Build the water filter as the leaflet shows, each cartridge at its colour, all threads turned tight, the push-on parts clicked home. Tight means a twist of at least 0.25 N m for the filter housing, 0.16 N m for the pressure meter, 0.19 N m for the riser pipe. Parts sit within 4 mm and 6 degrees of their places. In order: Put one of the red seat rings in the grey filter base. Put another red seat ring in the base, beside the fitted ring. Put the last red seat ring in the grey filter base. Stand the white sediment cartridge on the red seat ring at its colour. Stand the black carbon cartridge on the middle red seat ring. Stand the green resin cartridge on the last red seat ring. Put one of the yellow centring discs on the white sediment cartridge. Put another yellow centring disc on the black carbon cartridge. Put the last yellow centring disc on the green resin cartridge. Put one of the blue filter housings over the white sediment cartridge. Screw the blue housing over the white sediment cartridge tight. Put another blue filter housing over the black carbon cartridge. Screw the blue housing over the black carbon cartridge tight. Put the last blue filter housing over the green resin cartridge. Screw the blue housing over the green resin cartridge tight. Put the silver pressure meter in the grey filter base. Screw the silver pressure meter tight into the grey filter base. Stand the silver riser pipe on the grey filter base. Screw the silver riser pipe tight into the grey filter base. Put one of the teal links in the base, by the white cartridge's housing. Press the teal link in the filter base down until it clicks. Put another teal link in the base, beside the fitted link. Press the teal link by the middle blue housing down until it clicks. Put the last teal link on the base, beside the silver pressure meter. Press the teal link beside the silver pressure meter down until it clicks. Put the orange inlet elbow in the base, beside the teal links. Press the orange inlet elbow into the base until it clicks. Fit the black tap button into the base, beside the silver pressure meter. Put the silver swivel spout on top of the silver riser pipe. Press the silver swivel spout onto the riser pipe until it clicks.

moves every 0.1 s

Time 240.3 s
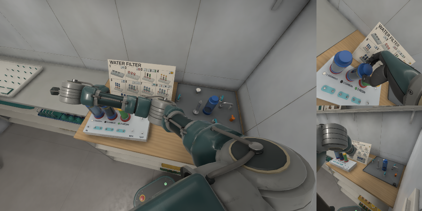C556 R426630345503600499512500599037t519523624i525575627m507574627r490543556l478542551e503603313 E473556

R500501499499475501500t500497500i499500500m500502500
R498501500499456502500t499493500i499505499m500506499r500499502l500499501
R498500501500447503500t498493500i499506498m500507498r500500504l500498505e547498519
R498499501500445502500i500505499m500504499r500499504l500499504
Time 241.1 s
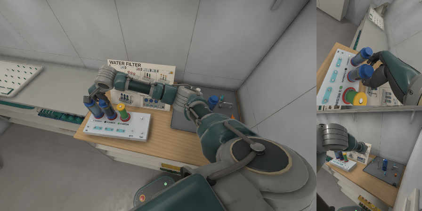C556 R425630345501600500406501534051t516514624i524580625m506580625r490540564l479539558e527598324 E473556

R500498498499446501500r500500502l500500501
R500498498499447501500r500500501l500500501
R500499498499446500500
R501499497499445500500
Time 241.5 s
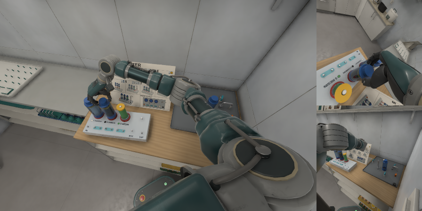C556 R425630345501600500404501470050t515514624i524579625m506580625r490540566l479539559e523591328 E473556

R501499497499445500500
R501499497499445500500
R501498497500446500500
R501498497500450500500
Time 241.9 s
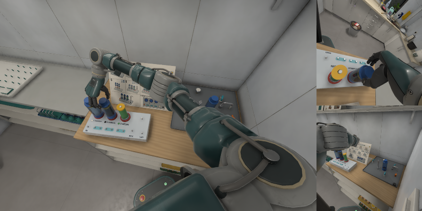C556 R426630344499600500459500409050t515514624i524579625m506580625r490540566l479539560e505582326 E473556

R501498497500468500500
R501499498500487499500
R502500499
hold
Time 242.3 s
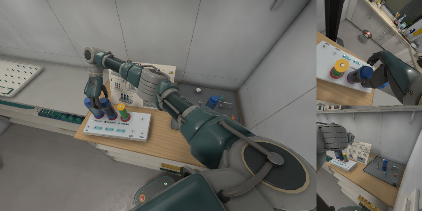C556 R426630344500600500477499403050t515514624i524579625m506580625r490540566l479539560e495577324 E473556

hold
hold
R499499500t500503500i500497500m500497500
R499499502t500508500i500492500m500492500
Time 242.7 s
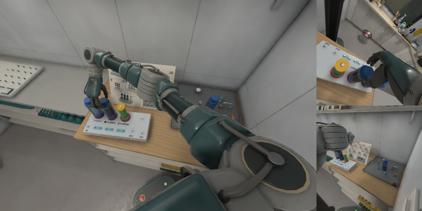C556 R426630345500600500477500403047t515516624i524578625m506578625r490540566l479539560e494576324 E473556

R499499502t500512500i500488500m500488500
Rt500511500i500489500m500489500
R500500498t500503499i500499499m500499499
R500500498500503500500t500508498i499498499m500497498r500500498l500501498
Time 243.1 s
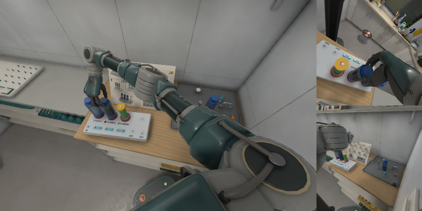C555 R426630346500600500477500403035t515521625i524571625m506572626r490540566l479539560e492575323 E473556

R500501499500517500500t501515496i499495498m500494497r500500497l501500497
R499500498500533500500t501516497i499494499m500493498l501500497
R499500498501546501500t501516496i499492498m500491497r500500497l501501497e556528514
R499500498501552501500r500500497l501500498
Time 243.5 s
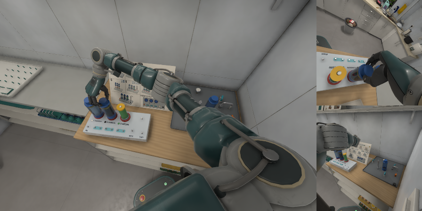C556 R425630346501600500442500418033t516523624i524571625m506572625r490540563l479539556e506583327 E473556

R498500499501554501500i499491498l500500498
R498500499500555501500r500500497l500500498
R498500499500554501500
R498500499500553501500t500516496i498492499m500492498r500501497l500501498e523522491
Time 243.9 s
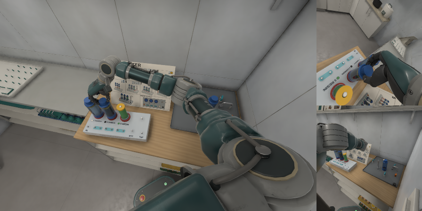C555 R425630346500600500401500488033t516523624i525570625m506571625r491540559l479540553e525591328 E473556

R498500500500553501500
R498500500500554501500
R498500500501555500500t500517496i499493498r499501499l500501499
R498500500501556500500
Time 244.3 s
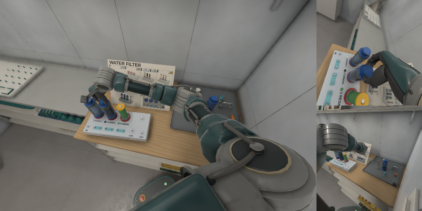C555 R424630346500600500419500559033t515522624i524569625m506571625r490541557l479541552e526599324 E473556

R499500500501556500500
R499500500501555500500i499494499r500501499l500501499e462507486
R499500499500555499500
R500499499500556499500
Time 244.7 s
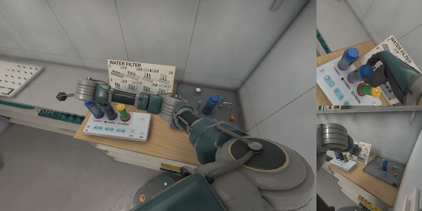C555 R424631346499600499481500598033t514522624i524569625m506571625r490542556l478542551e513603318 E473556

R500499498500545499500t503517496r500501499
R500499498501524498500
hold
R501499498500501499500t505517496
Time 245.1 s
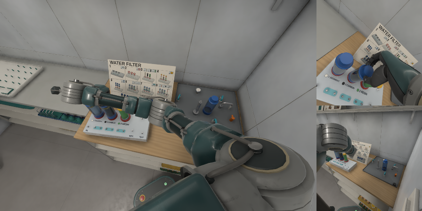C555 R424630346500600500512500599033t514522624i524569625m506571625r490543556l478542551e503603313 E473556

hold
Rt503513498i499495499m500494499
Rt500504499i500498499m500498499
Rt499499500i500501500m500501500
Rt499498500m500501500
R500500499500497500500t499498500i500501500m500502500
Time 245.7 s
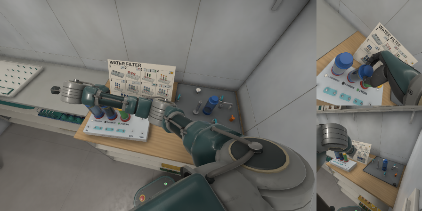C556 R425630346500600500512500599036t515521624i525571625m506573625r490543556l478542551e503603313 E473556

R500500499500480500500t499498500i500502500m500502500e518498511
R500500499500461499500t500495500i500507500m500506500r500499501l500499501
R501499500500449499500t500495500i499508500m500506500r500499502l500500503
R501500499500447500500m500504500r500499505l500499504
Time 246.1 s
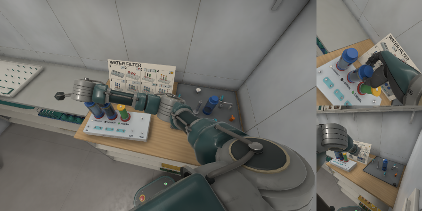C555 R424630346501600500469500595046t514517624i524577625m506578626r490542557l478542552e514603318 E473556

R500500499499446500500r500499504l501498506
R500500498499446500500t501499500r500499507e534486517
R500499499499447501500l500499502
R500499499499447501500r500499504l500500502
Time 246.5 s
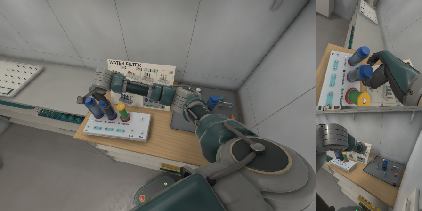C556 R424630346501600500418501557050t515515624i524580625m506580626r490541563l479540557e527598325 E473556

R500499499499447501500r500500502
R500499499500447501500
R500499499500447501500
R500498498499447500500l501499501
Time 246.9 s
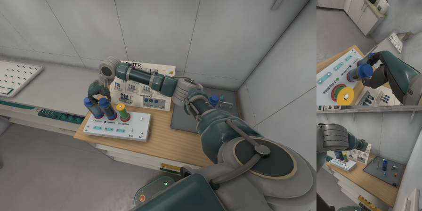C556 R425630346500600501402501479050t515515624i524580625m506580626r490540566l478540559e525591328 E473556

R500499498499447500500
R500499498499446500500
R501499498500446500500
R501498497500450500500
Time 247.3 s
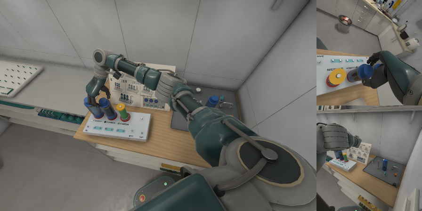C556 R425630346500600500442500419050t515515624i524580625m506580626r490540566l479539560e507583327 E473556

R501499497500468500500
R501499498500486499500
hold
hold
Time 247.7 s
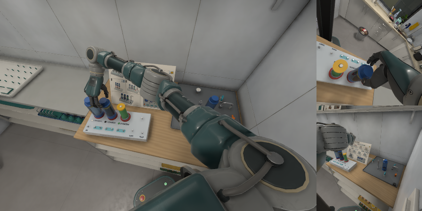C556 R426630346500600499468499405050t515515624i524580625m506580626r490540566l479539560e497577325 E473556

hold
hold
Rt500503500i500497500m500497500
Rt500508500i500492500m500491500
Rt500512500i500488500m500488500
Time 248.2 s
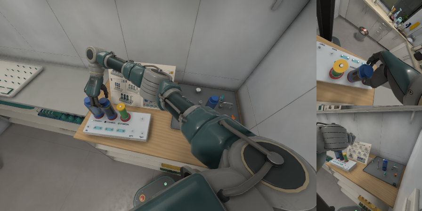C556 R425630346500600500468500405040t515519624i524574625m506574626r490540566l479539560e496577324 E473556

Rt500511500i500489500m500489500
R501500497500501500500t500502500i500500499m500499499
R501500498500504500500t501508498i499499499m500497497r500500497l500500498
R500501499501520500500t501516496i499497499m499494497
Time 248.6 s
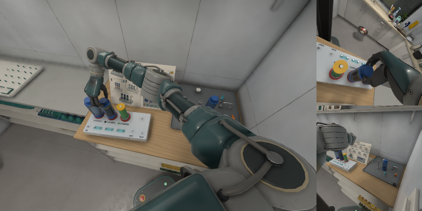C556 R426630346500600500464500407035t515522624i524571625m507572625r490540565l479539559e497578325 E473556

R499500499501538500500i499495499r500500497l501500497
R499500498500551501500t501516496i499491498m499490497r500500497e555527509
R498500498500554501500l501501497
R498500499500554501500r500500497
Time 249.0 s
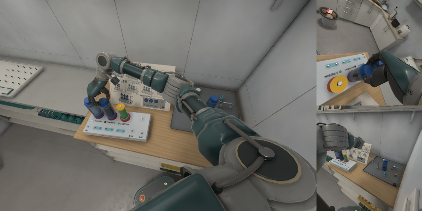C556 R425631345501600500413501450033t515523624i524570625m506572625r490540561l479540555e516588328 E473556

R498500499501553501500r500500497l500500498
R498500499501553501500m500491498l500500498e525521492
R498500500500552501500r500501497l500500498
R498500500500553501500
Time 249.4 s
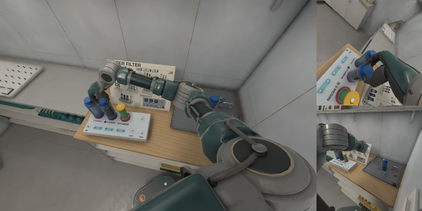C555 R424631346500600500402500520033t516522624i524570625m506571625r491541558l479540553e527596326 E473556

R499499500500554500500e492518487
R499499500501555500500t500517496i499493499r499501499l500501499
R499499500501556500500
R499499499501556500500e464506489
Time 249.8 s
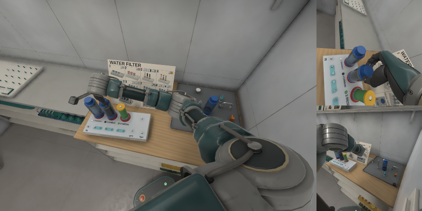C555 R424631346500600500435500576033t515522624i524569625m506571625r490542557l479541552e522603320 E473556

R499499500501556500500r500501499l500501499
R500499499501555499500
R501499498500555499500e450497481
R501499497500541499500
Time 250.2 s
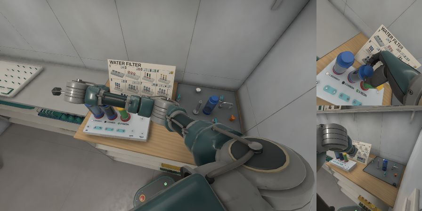C555 R425631346499600500513500599033t514522624i524569625m506571626r490542556l478542551e505604314 E473556

hold
R502499497500505498500
hold
hold
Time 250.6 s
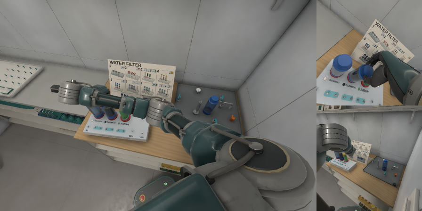C556 R425631346500600501522500597033t514523624i524570625m506571626r490542556l478542551e501603312 E473556

R500499498500500500500
hold
hold
Rt503517496
R500499499500500500500
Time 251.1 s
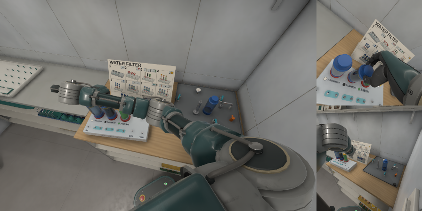C556 R425631346499600501522500597033t514523624i524570625m506571626r490542556l478542551e501603312 E473556

hold
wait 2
R500499498t502514497i499493498m500492497
R501499498500500499500t501506499i500497499m500497499
Rt500499500i500501500m500501500
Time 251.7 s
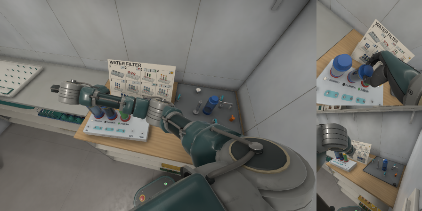C556 R425631346500600500522500597034t515522624i524571625m506572626r490542556l478542551e501603312 E473556

R501499498500497499500i500501500m500501500
R500499498500479500500t500498500i500502500m500502500
R500500499499460500500t500498500i500502500m500502500
R501500500499448500500t500495500i500504500m500504500
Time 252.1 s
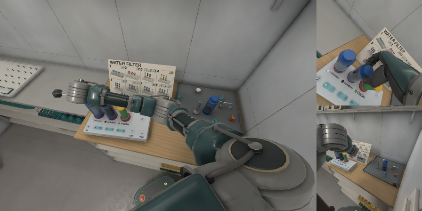C555 R425631346500600500487500599039t515520624i524573625m506575626r490542556l478542551e507603315 E473556

R500500500500445500500t500494500i499506500m500506500r500498503l501498503e546494520
R499500500500445500500r500498506l500498505
R499499499500445500500m500502499r500498505l500499504
R500500498499445500500l500500502
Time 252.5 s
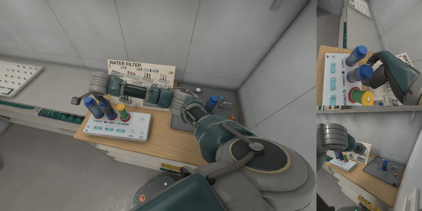C556 R424631346501600500422501563049t515515624i523579625m506580625r490540561l478540555e523600322 E473556

R500499498499445501500r500500502l500500502
R500499499499446501500r500500502
R500499500499447501500r500500502
R500500499499448500500r500500502l501500502
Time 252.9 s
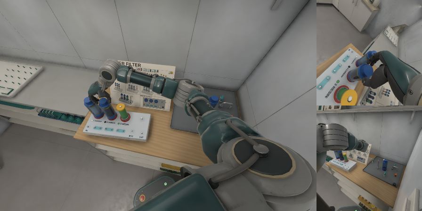C556 R425631346501600500400501494050t515514624i523579625m506579625r490540563l478540557e527594327 E473556

R500499498499448500500r500500502
R500499498499447500500r500500502
R500499498499445501500l500500501
R500499498500445500500
